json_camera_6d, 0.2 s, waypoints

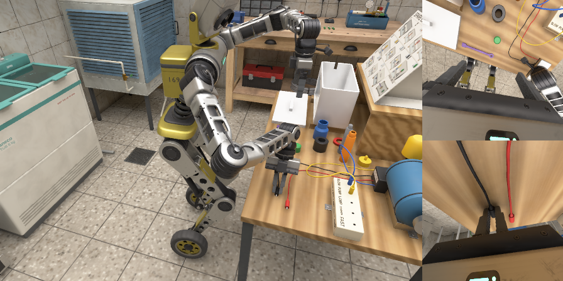R 236 174 967, -13 97 21, 94 19 -27, 12. L 326 -201 1023, 1 81 59, -16 58 -80, 110. Base. Camera 727, -1 -81 -59
{"right": {"position": [0.236, 0.174, 0.967], "rotation": [0.303, -0.160, 0.939, 0.944, 0.187, -0.272], "gripper": 0.012}, "left": {"position": [0.326, -0.201, 1.023], "rotation": [0.987, 0.085, -0.135, -0.159, 0.580, -0.799], "gripper": 0.110}, "base": [0.000, 0.000, 0.000]}

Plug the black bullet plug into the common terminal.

{"right": {"position": [0.239, 0.162, 0.954], "rotation": [0.301, -0.169, 0.938, 0.945, 0.182, -0.271], "gripper": 0.000}, "left": {"position": [0.326, -0.201, 1.023], "rotation": [0.987, 0.085, -0.135, -0.159, 0.580, -0.799], "gripper": 0.110}, "base": [0.000, 0.000, 0.001]}
